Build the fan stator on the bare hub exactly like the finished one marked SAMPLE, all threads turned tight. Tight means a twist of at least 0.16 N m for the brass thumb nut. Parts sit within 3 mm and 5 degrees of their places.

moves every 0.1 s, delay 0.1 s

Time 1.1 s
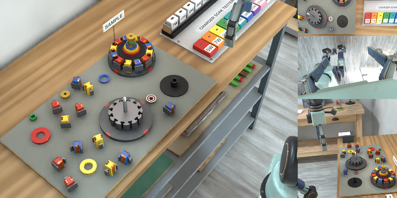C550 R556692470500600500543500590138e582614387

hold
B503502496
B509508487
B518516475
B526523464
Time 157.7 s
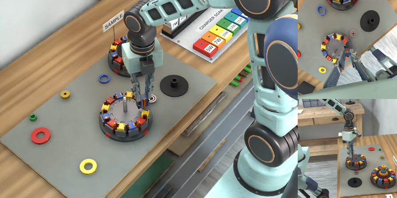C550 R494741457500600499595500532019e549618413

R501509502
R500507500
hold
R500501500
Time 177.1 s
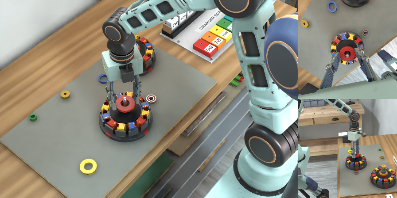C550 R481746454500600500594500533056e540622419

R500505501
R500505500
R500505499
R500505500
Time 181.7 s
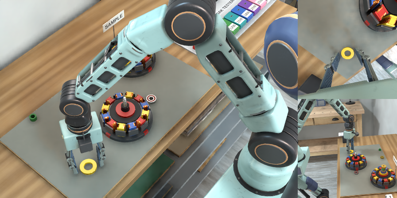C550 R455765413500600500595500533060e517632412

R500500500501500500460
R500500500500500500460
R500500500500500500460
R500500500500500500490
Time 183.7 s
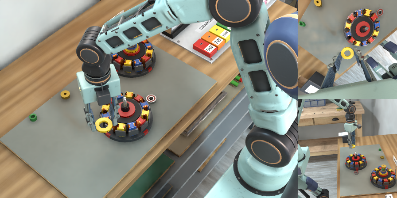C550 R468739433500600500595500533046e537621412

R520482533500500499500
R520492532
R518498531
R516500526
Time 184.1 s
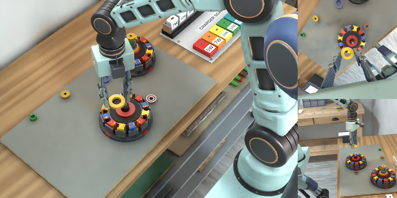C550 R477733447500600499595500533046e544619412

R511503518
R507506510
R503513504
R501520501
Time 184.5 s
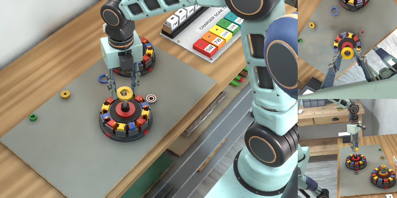C550 R481734454500600500595500533046e545619414

R499524500
R499524500
R500517500
R500509500
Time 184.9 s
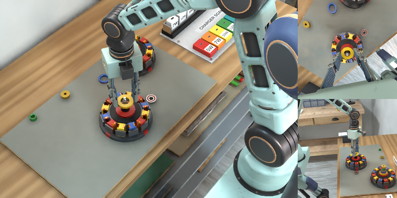C550 R481744454501600500595499533046e541621418

R500503500
hold
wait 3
R500501500
R500502499
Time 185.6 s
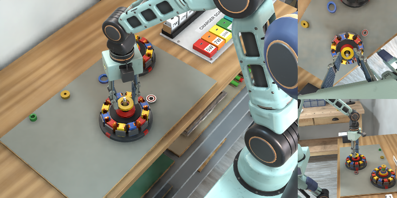C550 R481746454501600500595500533046e540622418

R499503499
R499504500
R500504500
R501504500
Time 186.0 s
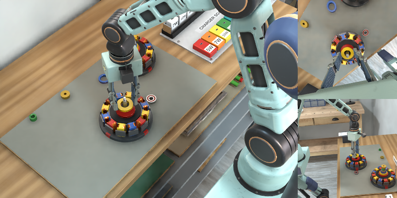C550 R481747454501600500595500533046e540622419

R500504500
R500505500
R500504500
R500504500e501501504
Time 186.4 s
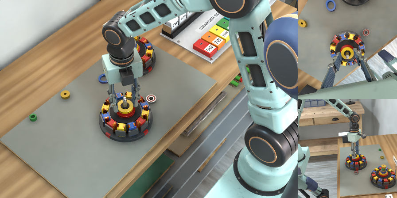C550 R481749454501600500595499533046e539623420

R500504501
R500504500
R500503500
hold
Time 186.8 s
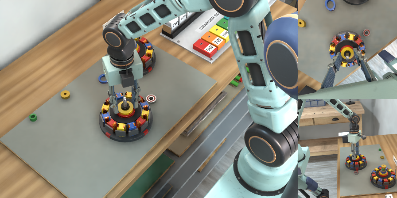C550 R481751454501600500595500533046e539623421

hold
R500501500501500500510
R500501500501500500508
hold
hold
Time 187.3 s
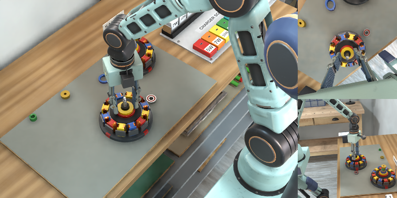C550 R481751454500600500595500533053e539623421

hold
hold
R500491501
R499483503500501500495
R495483510500502500500
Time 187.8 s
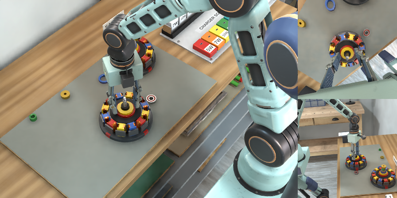C550 R481750454500600500595499533055e539623420

R491490520499504500500
R486496534499506500500
R481499544500508500500
R477501550500509500500
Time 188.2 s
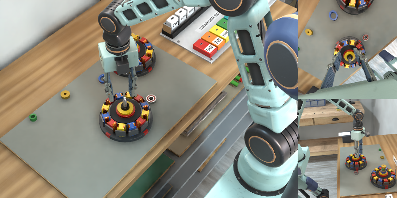C550 R477744463500600500596500527050e538625423

R477504553500509500500
R478513551500509500500
R480522547501509501500
R484531535501506501500
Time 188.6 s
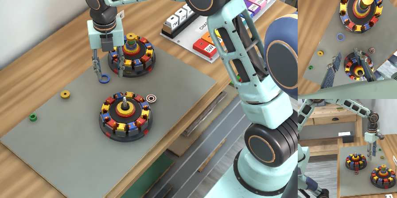C550 R467747485501600499599499514050e527637437

R490534523501504501500
R495526512
R498514504
R500505500
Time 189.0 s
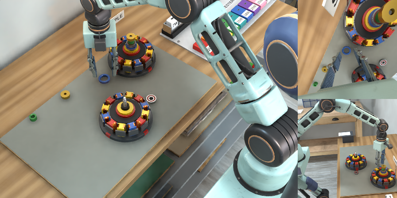C550 R462760496501600499600499507050e520649445

hold
hold
hold
hold
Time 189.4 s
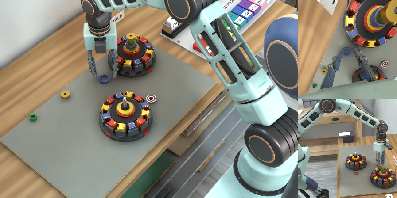C550 R462761496500600500600500507050e520649445

R499504500
R498508501
R498510501
R499509500
R499505500
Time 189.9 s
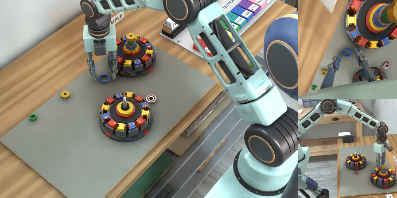C550 R462764496500600500600500507050e519650446

R500503500
R500501500
hold
R500500500501500499460
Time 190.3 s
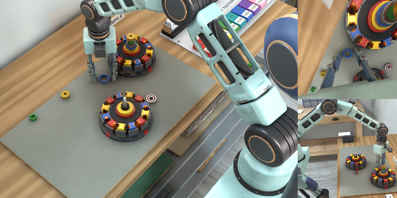C550 R462765496500600500600500507050e519651446

R500500500500500499460
R499500500500500500460
R500500500500500500460
R500500500500500500490
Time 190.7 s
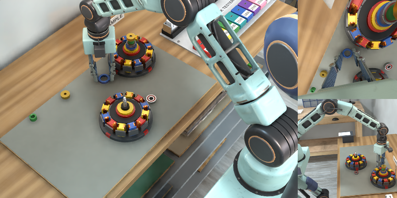C550 R462765496501600500600499507037e518651446

R500500500500500500490
R500500500500500500490
hold
hold
hold
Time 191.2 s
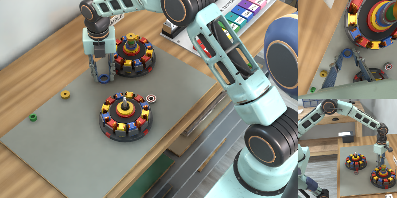C550 R462765496501600500600499507037e518651446

hold
R501494498
R503487495
R506477486e512480490
R510470476
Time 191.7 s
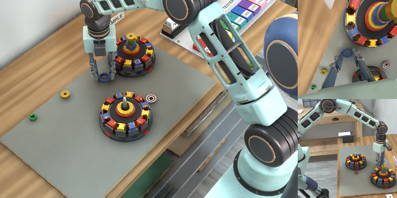C550 R463762495501600500600499507037e519649445

R515466468
R517466462
R518465460
R519465459
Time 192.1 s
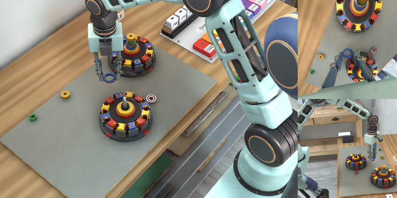C550 R469747480500600501600500507037e528635435

R519467459
R518472460
R517481462
R515492468
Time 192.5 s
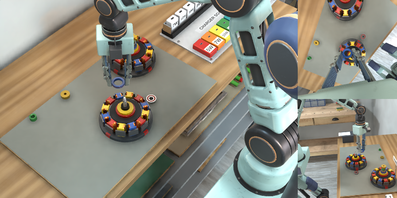C550 R477734463500600501600500507037e539623420

R510500478
R505505487
R502513495
R501521498
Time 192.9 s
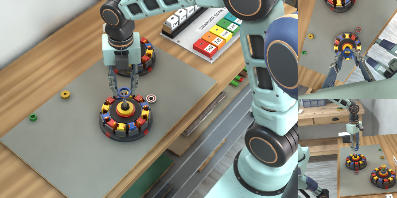C550 R481734454501600500600499507037e544619414

R500524500
R500523500
R500517500
R500509501
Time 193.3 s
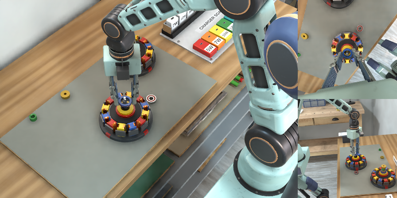C550 R481744454501600500600499507037e541621417

R500503500
R500501500
hold
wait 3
R499502500
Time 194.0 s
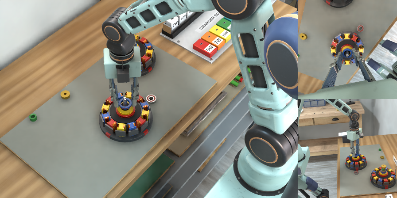C550 R481746454501600500600499507037e540622418

R499503500
R499504500
R500504500
R500505500
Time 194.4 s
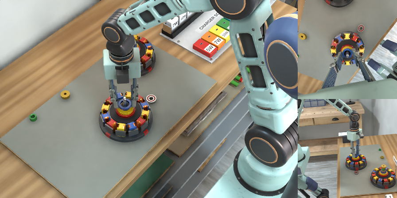C550 R481747454501600500600499507037e539622418

R500505500
R500504500
R500503500
hold
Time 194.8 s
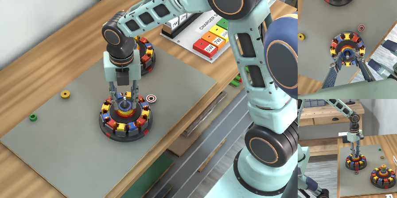C550 R481749454501600500600499507037e538623419

hold
R500500500
hold
hold
hold
R500500500500500500510
R500500500500500500508
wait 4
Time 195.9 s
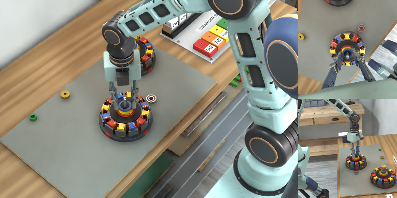C550 R481749454501600500600499507040e538623419

hold
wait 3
R500492500
R500484500
R501484504500502500500
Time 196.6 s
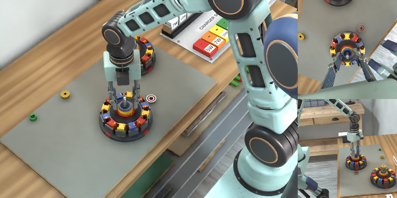C550 R481748454501600500600499507045e539622418

R504490510500505500500
R508495522500510500500
R514498531500515500500
R523501534500519500500
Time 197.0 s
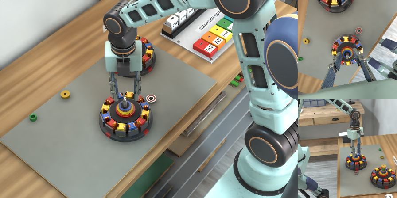C550 R482743459501600500600499499045e541621418

R530504532500522500500
R533514523500520500500
R530526514500515500500
R522534508501510500500
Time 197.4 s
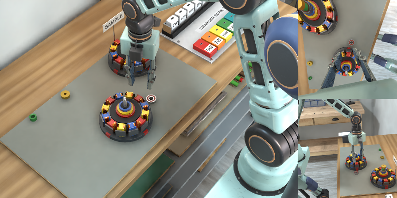C550 R494745472500600499595500470045e543622422

R511535504501505500500
R504526501
R501515500
R500505499500500500500
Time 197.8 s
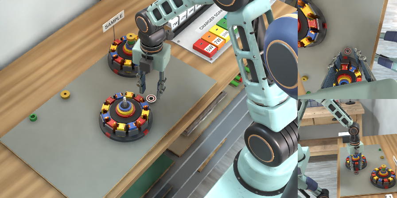C550 R500759474500600500592500461045e540625427

hold
R500500500
hold
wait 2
R500505500
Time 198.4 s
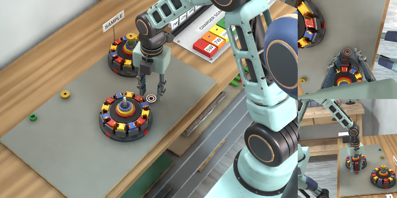C550 R500760474500600500592500461045e539626428

R500510500
R500512500
R500510500
R500506500
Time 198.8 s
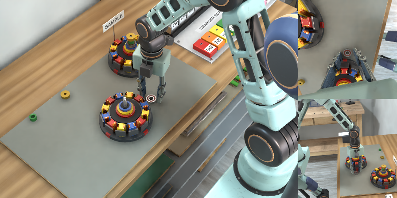C550 R500764474500600500592499461045e537627430

R500503500
hold
hold
R500500500500500500460
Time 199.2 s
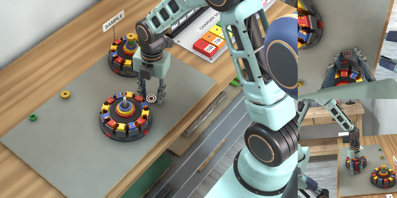C550 R500765474500600500592499461045e537628430

R500500500500500500460
R500500500500500500460
R500500500500500500466
hold
